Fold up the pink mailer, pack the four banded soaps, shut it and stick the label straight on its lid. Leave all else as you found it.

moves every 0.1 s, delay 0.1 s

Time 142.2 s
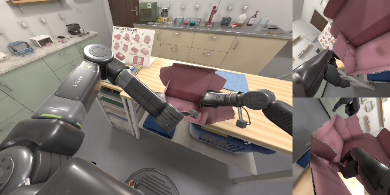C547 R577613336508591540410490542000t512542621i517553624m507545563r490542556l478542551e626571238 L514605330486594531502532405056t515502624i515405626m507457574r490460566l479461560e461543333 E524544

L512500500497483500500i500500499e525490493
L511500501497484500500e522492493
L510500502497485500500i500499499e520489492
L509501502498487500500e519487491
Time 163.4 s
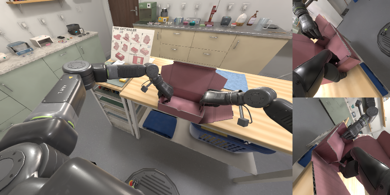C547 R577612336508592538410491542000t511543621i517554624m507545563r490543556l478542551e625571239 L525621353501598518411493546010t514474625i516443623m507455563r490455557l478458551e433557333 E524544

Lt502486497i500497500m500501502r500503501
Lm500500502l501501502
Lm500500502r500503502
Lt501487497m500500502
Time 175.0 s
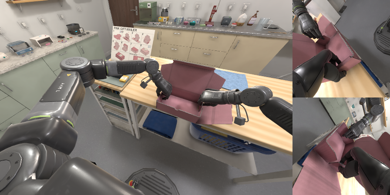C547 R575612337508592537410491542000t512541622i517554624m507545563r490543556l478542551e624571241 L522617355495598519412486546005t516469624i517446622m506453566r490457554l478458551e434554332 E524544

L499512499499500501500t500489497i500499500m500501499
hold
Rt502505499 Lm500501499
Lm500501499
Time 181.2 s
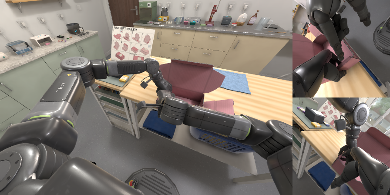C547 R515604331494597525508476597070t515488623i515601625m506543574r490541566l479540559e592577274 L522617355494598519412485546001t516468624i518450621m506454564r490456555l477459551e435554332 E524544

R500504502
R501505500
R501507499
R501507499
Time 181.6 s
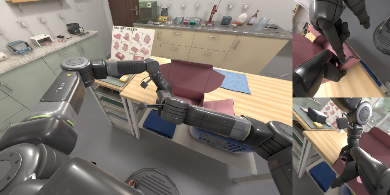C547 R515606332493597524505476597070t515488623i515601625m506543574r490541566l479540559e592577273 L522618355494598519412485546000t516467624i518449621m506454564r490456555l477459551e435554332 E524544

R501507499
R501508499i500505499
R501509499
R502510499i500503499
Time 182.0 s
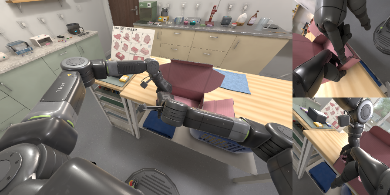C547 R515607332493596526505475597071t515488623i515604624m506543574r490541566l479540559e593579273 L522618355494598519412485546000t516467624i518449621m506454564r490456555l477459551e435554332 E524544

hold
Ri500498501
Ri500495502
Ri499494502
Ri499493503
Ri499492503
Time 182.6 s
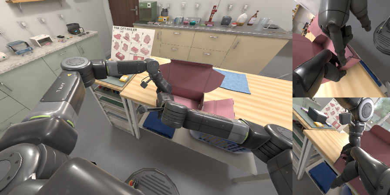C547 R515609332493596527505474596074t515488623i516610622m506543574r490541566l479540559e593580272 L522618355494598519412485546000t516467624i518449621m506454564r490456555l477459551e435554332 E524544

Ri499491503 Lt508467484i502511495
hold
R503504499i498490503
R505503498i498490503
R505501497i498489503 Li500512494
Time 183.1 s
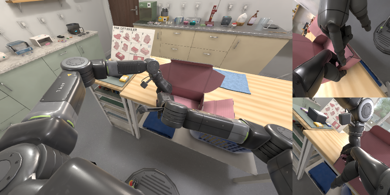C547 R515608332492596527505473596073t515488623i516609622m506543574r490541566l479540559e593580272 L522618355494598520412485546001t517467624i520449621m506454564r490456555l477459551e435554332 E524544

R506502497
R505505498i498489503
R504508498 Li496514493
R502510498i497489503
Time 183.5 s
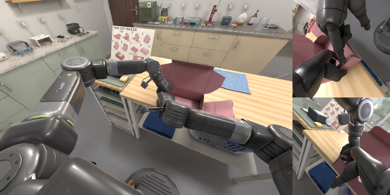C547 R515608331492596527504474596073t515488623i517607623m506543574r490541566l479540559e594579271 L522617355494598520412485546001t520468624i525450621m506454564r490456555l477459551e435554332 E524544

R502512498
R503514498 Lt507466484i500512495
R504515498i496486504
Ri496484504
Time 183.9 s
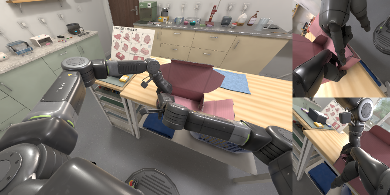C547 R515609332492596528504472596074t515488623i516610622m506543574r490541566l479540559e594581271 L522618355493598519412485546001t518467624i518449622m506454564r490456555l477459551e436554332 E524544

Ri496481505
Ri497479505
Ri497480505
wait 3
Lt507471487i500507497
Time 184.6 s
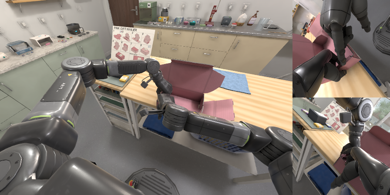C547 R515609332492595530504471595074t515488623i516610622m506543574r490541566l479540559e594581271 L522618355493598519412485546001t518467624i518449622m506454564r490456555l477459551e436554332 E524544

Lt507475490i499504498
Lt506478492i499502499
Ri496481505 Lt505480493i499500500
Lt504482494i500499500
Lt504483494
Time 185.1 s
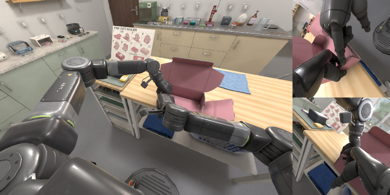C547 R515609332492595530504471595074t515488623i515610622m506543574r490541566l479540559e594581271 L522618355493598519412485546002t518467624i517448622m506454564r490456555l477459551e436554332 E524544

Lt503484495
Lt503485495i500499500
hold
Lt503483494i500502500r500501501l501500500
Lt500475490i502514494m501501500r500501502l501500501
Lt501470487i503519491
Lt502467486i504519490r500500501l501500500
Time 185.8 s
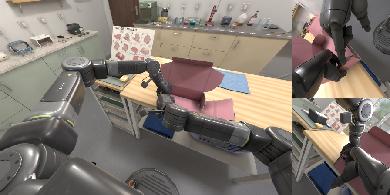C547 R515609332492595530503471596074t515488623i515611622m506543574r490541566l479540559e594581271 L522618355493598520412485546002t517467624i517447622m506454564r490456555l478458551e436554332 E524544

Lm500501499
hold
Ri498481505 Lt503467485
hold
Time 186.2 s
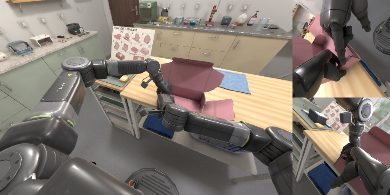C547 R515609332492595530503471595074t515488623i515610622m506543574r490541566l479540559e594581271 L522618355493598520412485546001t517467624i517449622m506453564r490456555l478459551e436554332 E524544

hold
Lt502472488i503515492
Lt501488496i501506497m500501500
Lt500501500i500499500m500500501
Ri498481505 Lt500501500i500499500m500500501
Lt500501500i500498500m500499500
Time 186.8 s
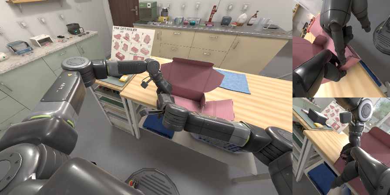C547 R515609332492595530504470595074t515488623i515610622m506543574r490541566l479540559e594581271 L522618355493598519412485546002t517468624i517448622m506453564r490456555l478459551e436554332 E524544

Lt500501499i500498500m500500499
Lt500503499i499495500m500501500
Lt500505499i499491502m500502503r500500504l501502503
Lt499504500i498490503m500504506r500502506l501502505
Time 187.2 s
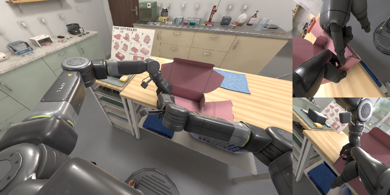C547 R515609332492595530504470595074t515488623i515610622m506543574r490541566l479540559e594581271 L522618355494598519412486546008t516472624i517444622m506453564r490456555l478459551e435554333 E524544

Lt499502501i499492503m500502506r500504510l500501504
Lt499499501i499495502m500503508r500505510l500501502
R503504498i499481505e501496501 Lm500501504r500502511l500500502
R503493496e501489503 Li500498500m500500502r500501508
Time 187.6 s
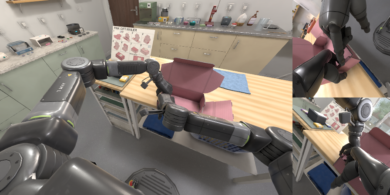C547 R515609332492595530504471595074t515488623i514610622m506543574r490541566l479540559e594581271 L522618355494598519412486546014t515475625i515434626m507457572r490460565l478461556e435554333 E524544

R503483494e501485505 Lm500500502r500500506
R501476492 Li500499500m499500503r500500499l500500502
R500479492 Lr500500498
Ri501507499
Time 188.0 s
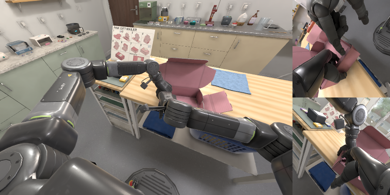C547 R516603329493596525505475597065t515488623i513592627m506543574r490541566l479540559e594577271 L522619355494598519412486546015t515474625i515433625m506457574r490460570l478461558e435554331 E524544

Ri501513497 Lr500500498l501500501
Ri501512497 Lr500500498
Ri501507498 Lt500499499r500500498
Ll500500501
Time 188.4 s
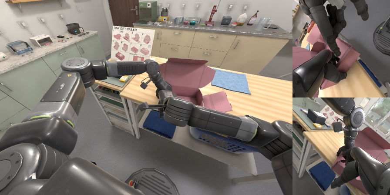C547 R516602328493597524505476597070t515488623i514602624m506543574r490541566l479540559e594576272 L522619355494598519412486546015t515474625i515432626m506457575r490460568l479461559e435554332 E524544

Lm501499500r500499499
R501499498 L501498497
hold
R501499498 L501498497t500499500m500500499
R501499498
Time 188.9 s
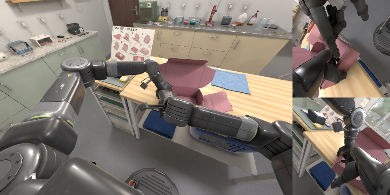C547 R516602328493597524505476597072t515488623i515605624m506543574r490541566l479540559e594576272 L522618354494598519412486546015t515474624i515432626m507456575r490460567l479461560e435554332 E524544

hold
L500499499t499499500
hold
Lm500501500
hold
Lt500499500
Lm499501500
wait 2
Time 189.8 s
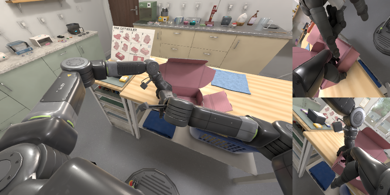C547 R516602328493597524505476597072t515488623i515605624m506543574r490541566l479540559e594576272 L522618354494598519412486546014t515474624i515433626m506457574r490460567l479461560e434554332 E524544

hold
Lt500498500
hold
hold
Lm501500500
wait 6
Lm499500500
hold
hold
hold
hold
hold
Lt501498499
L501498497500497501500t501504499i500495500
L502498495501492502500t501509499i500491500
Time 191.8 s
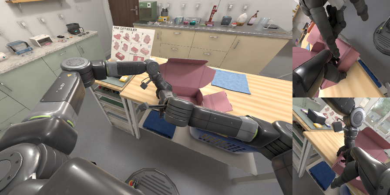C547 R516602328493597524505476597072t515488623i515605624m506543574r490541566l479540559e594576272 L522618354494598519412486546014t515474624i515433626m506456574r490460567l479461560e434554332 E524544

L502497493502488503500t500510500e500488500
L502497492502486504500t499507501e501485500
L502496492502485504500t499502501
L503497492501485504500
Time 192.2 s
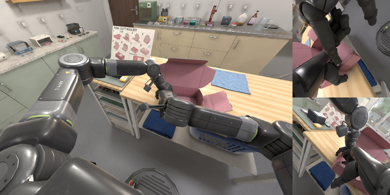C547 R516602328493597524505476597072t515488623i515605624m506543574r490541566l479540559e594576272 L522618352487597519407482531028t515483624i516424626m506456574r490460567l479461560e435551332 E524544

L503497494501488503500
hold
L501498498501498501500
Ri500502499
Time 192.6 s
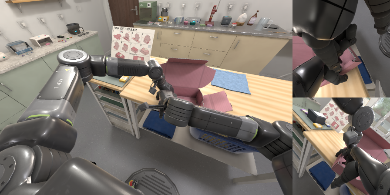C547 R516602328493597524505476597071t515488623i515604624m506543574r490541566l479540559e594576272 L523617351481597517404478519028t515483625i516424626m506456574r490460567l479461560e436547332 E524544

Ri501502499
Ri501503499
R504500497500496500500 L500499498500500499500t501498500i500502500
R511501493500490500500 L499501499500500498500t501490499i500509499m501500499r500500499l500500499
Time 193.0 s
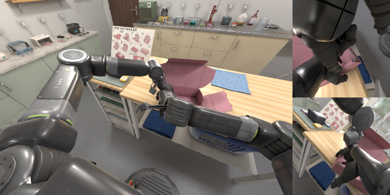C547 R516602328493597524505476597071t515488623i515604624m506543574r490541566l479540559e594576272 L522617351481597518404478519028t514483625i516424626m506456574r490460567l479461560e436547332 E524544

R519502489500484500500i500503499 L498503499500500497500t500497500i499503500m501500500l500501500
R522502487500482501500i500502499 L498504500500500497500t500494499i500506499
R518501489500485501500i499500500 L499502500500500497500t500501500i500499500
R509500494500491501500i500499501 L499501500
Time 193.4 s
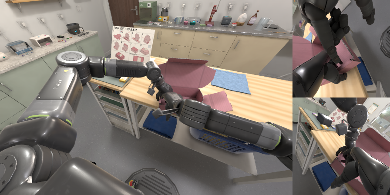C547 R522603325488597523486476596073t515488623i516607623m506543574r490541566l479540559e604576265 L522619351484597517404481519018t515477624i515430625m507456574r490460566l479461560e434549331 E524544

Ll500499500
R499499499
R500499499 Lt500495500i500505500
Lt500490500i500510500
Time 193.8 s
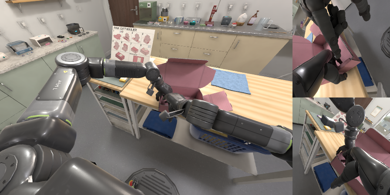C547 R523603324486597522481476595071t515488623i516605624m506543574r490541566l479540559e608575261 L522619351486597517403482519020t515478624i515429625m507456574r490460566l478461560e433549331 E524544

Lt500495499i500504499
Lt501487497i501511497m500500498r500500498l501500498
Lt502475491i503522491m500500497r500500497
Lt503469488i504528489l501500497
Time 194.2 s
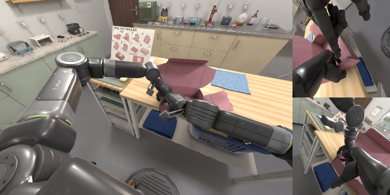C547 R523603324486597522481476595071t515488623i516605624m506543574r490541566l479540559e608575261 L522619351486597517403482519009t515471624i516436624m507456574r490459565l479461559e433549331 E524544

Li504520491m500500497r500500497
Lt502475489i504519491m500500497r500500497l501500498
L500499498500500499500t501474488m500500497r500500497l500500498
L499500499499500498500m500500497l500500498
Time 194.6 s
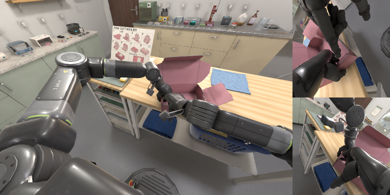C547 R523603324486597522482476595071t515488623i516605624m506543574r490541566l479540559e608575261 L522619351485597517403482519000t517465623i517446622m507455570r490459562l479461556e433549331 E524544

L497500499499500497500m500500497r500500497l500500498
L496501500
L496501499500500498500i504519491m500500497r500499497l500499498
hold
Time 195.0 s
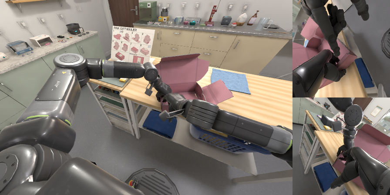C547 R523603324486597522481476595071t515488623i516605624m506543574r490541566l479540559e608575262 L521619351488598516403485519000t517464623i517446622m507455567r490459560l479460554e431550331 E524544

hold
Lm500500497r500499498l500499498
hold
hold
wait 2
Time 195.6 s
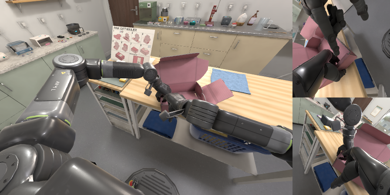C547 R523603324486597522482476595071t515488623i516605624m506543574r490541566l479540559e608575262 L521619351489598516403486519000t517464623i517445622m507454564r490457557l478459551e430551331 E524544

R497498498501505500500 L500501500500503501500
R494497498502509501500e491503508 L501501501501507502500
R492497497503512502500e487505511 L502501502501510502500
R493498498503512502500e486505511 L502501503501510503500
R492498497503512502500 L502501503501510503500
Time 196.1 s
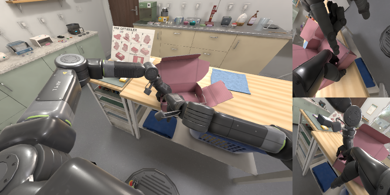C547 R522602324487596525491474596071t515488623i516605624m506543574r490541566l479540559e605576264 L521619352488598518405484526000t518464623i517446622m507454564r490457557l478459551e432551331 E524544

R492497497503513502500 L502501503501510503500
R492497497503513502500 L502501502501510503500
R492497497503512501500 L502500502501510503500
R495498498502507501500 L502500502502510503500t499475488i504519490r499499499
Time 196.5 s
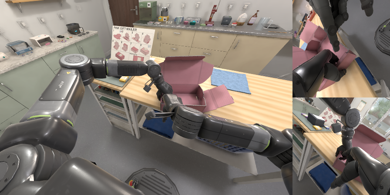C547 R519601323489595530507470595071t515488623i516605624m506543574r490541566l479540559e599579268 L522619353487597520409480537000t518464623i517446622m507454564r490457557l478459551e435551332 E524544

L503500502501510502500e509499501
R501499499500501500500 L502500501501507502500
hold
hold
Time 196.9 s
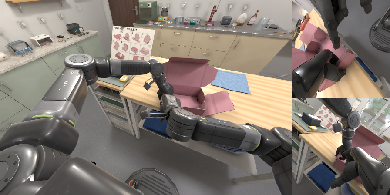C547 R518601323490594533514469594071t515488623i516605624m506543574r490541566l479540559e596580270 L523619354486596523415476547000t518465623i517446622m507454564r490457556l478459551e439551332 E524544

hold
R504502505499495499500 L500500499t498474489
R508506511498490498500
R513509515497487498500
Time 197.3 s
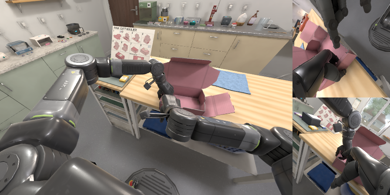C547 R518602323490594532512469594071t515488623i516605624m506543574r490541566l479540559e596580270 L522619354486596524415476547000t518465623i517446622m507454564r490457556l478459551e439551333 E524544

R512509515497487498500
R508509509499491499500
R503509504
R500511499500499500500
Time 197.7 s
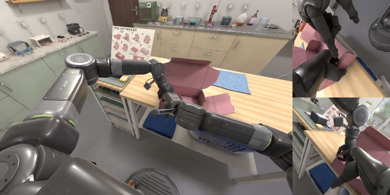C547 R522605329489596527497472596071t515488623i516605624m506543574r490541566l479540559e602578265 L522619354485596524415475547000t518465623i517446622m507454564r490457556l478459551e439551333 E524544

R500510499e501503498
R500509499
R501508499
R500508498
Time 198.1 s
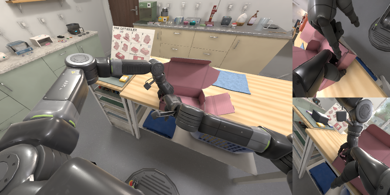C547 R522609329489596527496472596071t515488623i515605624m506543574r490541566l479540559e603580264 L522619354485596524415475547000t518465623i517446622m507454564r490457556l478459551e439551333 E524544

R500507498
R499507498
R500507499
R500507499
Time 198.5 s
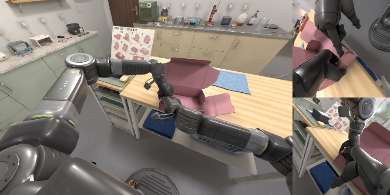C547 R522612329489596527496472596071t515488623i515605624m506543574r490541566l479540559e603582264 L522619354485596524415476547000t518465623i517446622m507454564r490457556l478459551e439551333 E524544

R500506498i500502499 Lt497474488i504519490
R500506498
hold
R499505499
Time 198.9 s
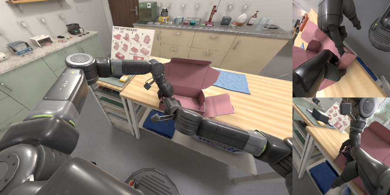C547 R522614329489595528496471596071t515488623i515604624m506543575r490541566l479540559e602583263 L522619354485596524415475547000t517465623i517446622m507454564r490457556l478459551e439551333 E524544

Ri500503499
Ri500503499
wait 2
R501494499
R502484499
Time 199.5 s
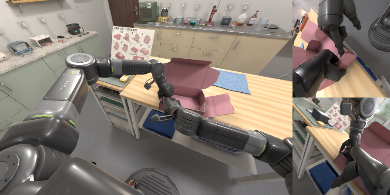C547 R522614329489595528496471596071t515488623i515605624m506543574r490541566l479540559e602583263 L522619354485596524415475547000t517465623i517446622m507454564r490457556l478459551e440551333 E524544

R502476500m500500499e503484505
R499476500e501484507
R496484501
R493492501
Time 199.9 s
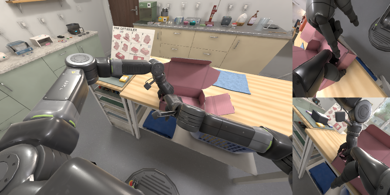C547 R522607329489596527496472596072t515488623i515605624m506543574r490541566l479540559e603579264 L523619354485596524415475547000t517465623i517446622m507454564r490457556l478459551e439551333 E524544

hold
hold
R500499499
hold
hold
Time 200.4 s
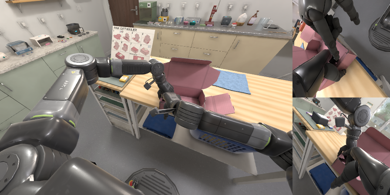C547 R521606329489596527496472596072t515488623i515605624m506544574r490541566l479540559e602578266 L522619354485596524415475547000t517465623i517446622m507454564r490457556l478459551e439551333 E524544

R498500500
R496501500
R496501500
R498501499
R500503499
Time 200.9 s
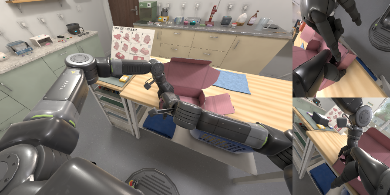C547 R519606329488596527496472596072t515488623i515605624m506544574r490541566l479540559e601578267 L522619354485596524415475547000t517465623i517446622m507454564r490457556l478459551e439551333 E524544

R501506499
R501508499
R501508499 Lt496474488
R501506499
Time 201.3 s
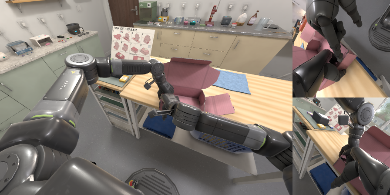C547 R519608329488595527496472596072t515488623i515606623m506544574r490541566l479540559e601580266 L522619354485596524415475547000t517465623i517446622m507454564r490457556l478459551e439551333 E524544

hold
Ri500498501
Ri500497501
hold
R501500499i500496501
R502494499
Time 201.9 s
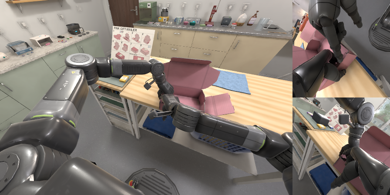C547 R519609330488595528496471596073t515488623i516608623m506544574r490541566l479540559e601581266 L523619354485596524415475547000t517465623i517446622m507454564r490457556l478459551e440551333 E524544

R502492499i499495502
R503493499
R503496498i499499500
Ri500501500
